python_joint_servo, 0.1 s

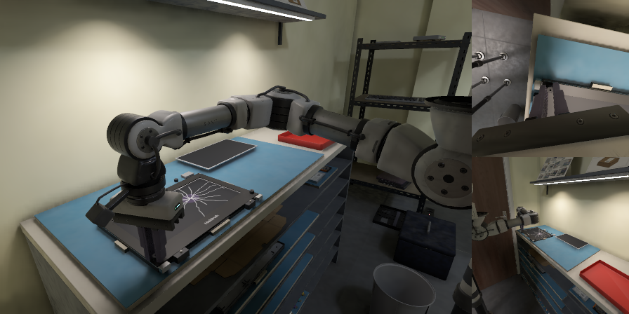R joints 19 98 -87 101 -82 91 -25, 672 269 42, 0 0 -100, 95 30 0, 12. Torso joints 581. Base. Camera 337 512 376, 50 -79 -36, -85 -53 -2
arm.servo_j([0.332, 1.711, -1.523, 1.761, -1.424, 1.592, -0.441])
arm.gripper.move(0.012)
torso.move(0.581)
base.move(0.000, 0.000, 0.000)

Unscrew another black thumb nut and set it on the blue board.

arm.servo_j([0.330, 1.690, -1.505, 1.762, -1.441, 1.613, -0.995])
arm.gripper.move(0.007)
